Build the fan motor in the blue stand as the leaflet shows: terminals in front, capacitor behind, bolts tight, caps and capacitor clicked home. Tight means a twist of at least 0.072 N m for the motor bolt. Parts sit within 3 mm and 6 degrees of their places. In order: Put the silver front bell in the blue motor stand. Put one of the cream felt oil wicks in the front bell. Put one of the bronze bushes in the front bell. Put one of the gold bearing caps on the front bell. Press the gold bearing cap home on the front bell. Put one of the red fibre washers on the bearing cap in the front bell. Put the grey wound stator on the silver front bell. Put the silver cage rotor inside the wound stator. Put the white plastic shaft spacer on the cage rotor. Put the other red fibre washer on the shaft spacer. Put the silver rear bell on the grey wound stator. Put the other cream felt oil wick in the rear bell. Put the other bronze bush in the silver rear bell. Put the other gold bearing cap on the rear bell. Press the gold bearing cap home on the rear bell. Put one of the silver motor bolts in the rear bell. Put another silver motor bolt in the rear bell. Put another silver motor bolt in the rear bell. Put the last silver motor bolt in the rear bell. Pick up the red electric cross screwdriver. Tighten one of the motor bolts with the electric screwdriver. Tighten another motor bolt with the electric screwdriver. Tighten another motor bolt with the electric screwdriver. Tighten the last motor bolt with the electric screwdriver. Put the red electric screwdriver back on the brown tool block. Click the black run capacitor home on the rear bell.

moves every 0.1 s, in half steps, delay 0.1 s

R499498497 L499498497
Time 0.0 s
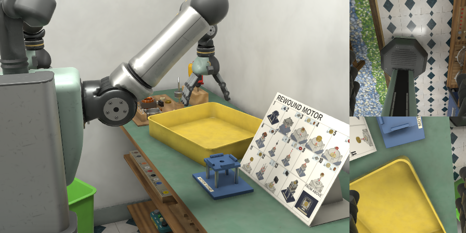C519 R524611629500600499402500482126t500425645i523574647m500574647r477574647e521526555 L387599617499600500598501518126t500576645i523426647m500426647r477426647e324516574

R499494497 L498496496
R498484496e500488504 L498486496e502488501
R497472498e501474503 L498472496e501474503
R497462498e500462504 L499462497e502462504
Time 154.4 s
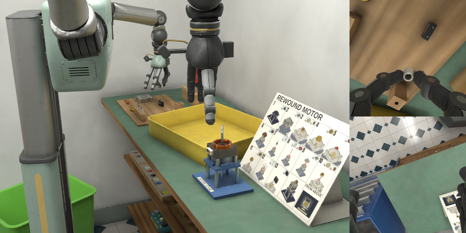C519 R514570482499600500494500600126t500425645i523574647m500574647r477574647e440486493 L483640791500600501565499576009t500515645i523413640m500488646r477410639e420547762

L531484377t500495498i500504502r500498499
L531486377i500504502
L530486378
L533484378
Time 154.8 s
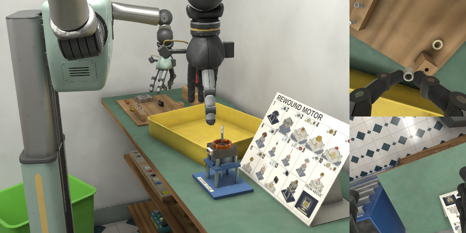C519 R514570482499600500494500600126t500425645i523574647m500574647r477574647e440486493 L490637764501600501564499576009t500515644i523417643m500488646r477410639e420546762

L532486379499500502500
L532486379
L532484379
L531482377
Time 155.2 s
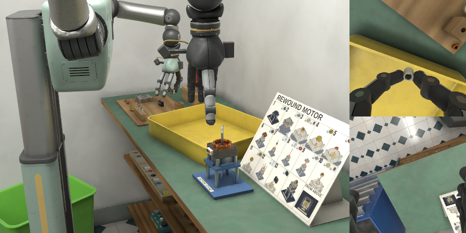C519 R514570482499600500494500600126t500425645i523574647m500574647r477574647e440486493 L497634738500600501564499576009t500515644i523417643m500488646r477410639e432545762

Re500500500 L530482378e588482492
L529484380e600478484
Re503500499 L533482380e610464474
L531484377e617452462
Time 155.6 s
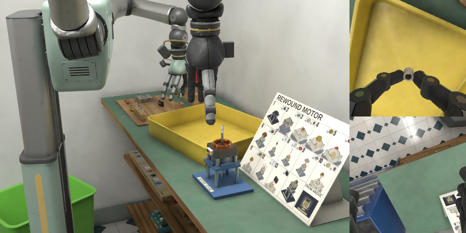C519 R514570482499600500494500600126t500425645i523574647m500574647r477574647e440485493 L504630711500600501565499576009t500515644i523417643m500488646r477410639e453540759

L532480379e619440447
L530482378e616444436
L529482380e612458424
L530482378e607452410
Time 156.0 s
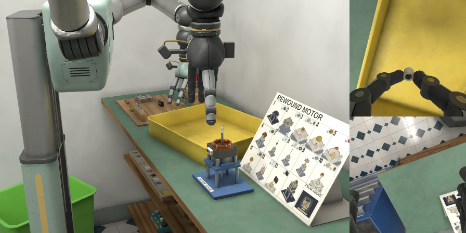C519 R514570482499600500494500600126t500425645i523574647m500574647r477574647e440486493 L511627686500600501564499577009t500515644i523417643m500488646r477410639e479529745

L530482378t500496499m500506498e598458400
L530482378t500497499i500498499m500505498r500498498e588474398
L529482380i500496498m500504499r500497497
L529482380i500494497r500496497
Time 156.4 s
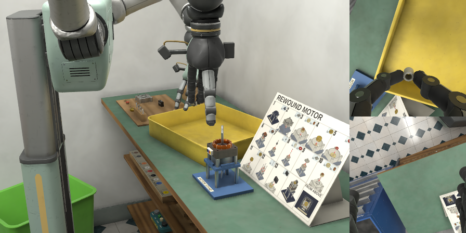C519 R514570482499600500494500600126t500425645i523574647m500574647r477574647e440486493 L518623659500600501564499577009t500515645i523416642m500488646r477411640e498522723

L528482382t500497499i500495497r500494496
L529482380i500496498e548488387
L528482382e534468379
L529480385e523470381
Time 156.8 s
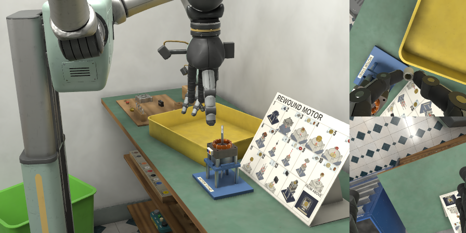C519 R514570482499600500494500600126t500425645i523574647m500574647r477574647e440486493 L525619633500600501564499577010t500515645i523410639m500488647r477406636e509518697

L529480385i500499499r500499499e518488383
L527484391
L525486403
L518488422r500501501
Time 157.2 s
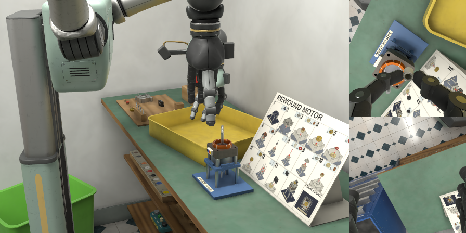C519 R514571481499600500494500600126t500425645i523574647m500574647r477574647e440486493 L531616608500600501564499577010t500515645i523409638m500488647r477405635e511517674

L514490441
L508492463
L502494480m500505498r500499499
hold
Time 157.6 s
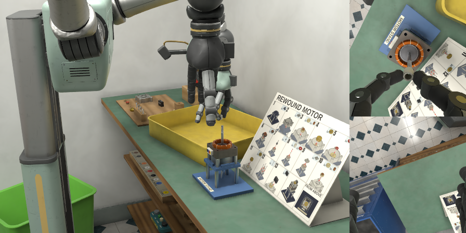C519 R514570482499600500494500600126t500425645i523574647m500574647r477574647e440486493 L534615599500600501564499577010t500515645i523409638m500488647r477406636e511517664

hold
hold
hold
L501506503497500501500
